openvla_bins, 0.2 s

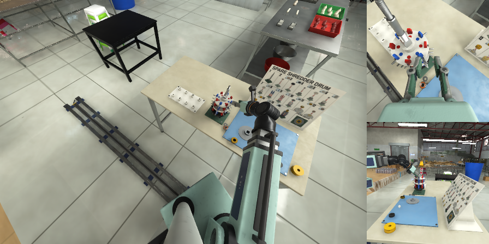R 325 -115 733, -13 -32 94, 99 -14 9, 30. Base. Camera 783, 0 -49 -87

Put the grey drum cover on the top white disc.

143 166 131 75 136 126 144 128 128 128
